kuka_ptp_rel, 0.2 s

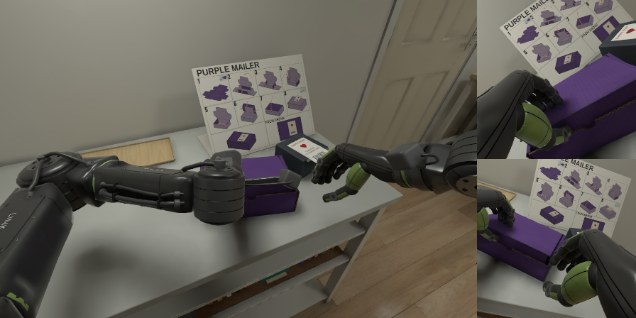R joints 86 55 -71 123 76 -54 52, 450 -73 151, 1 42 -91, 88 42 21, 26, tips 15 26 124, 21 67 125, 4 67 125, -13 68 122, -28 70 109. L joints 80 34 -78 131 28 -111 100, 471 108 103, 37 -1 -93, -88 -32 -35, 36, tips 15 -21 125, 21 -70 125, 4 -74 126, -12 -75 122, -28 -80 109. Torso joints 259. Base. Head 13 37. Camera 106 19 462, 77 18 -61, 22 -97 0

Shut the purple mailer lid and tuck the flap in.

R: PTP_REL {A1 1.17, A2 0.25, A3 -1.37, A4 0.06, A5 0.22, A6 0.71, A7 0.24}
L: PTP_REL {A1 2.53, A2 -0.25, A3 -0.69, A4 -0.65, A5 6.05, A6 0.72, A7 2.31}
L: GRIP(46.4)
L: SET_thumb({thumb_x 0.2, thumb_y 1.1, thumb_z 0.7})
L: SET_index({index_x 0.0, index_y -2.1, index_z 0.0})
L: SET_middle({middle_x -0.3, middle_y -2.0, middle_z 0.0})
L: SET_ring({ring_x 0.0, ring_y -1.1, ring_z 0.0})
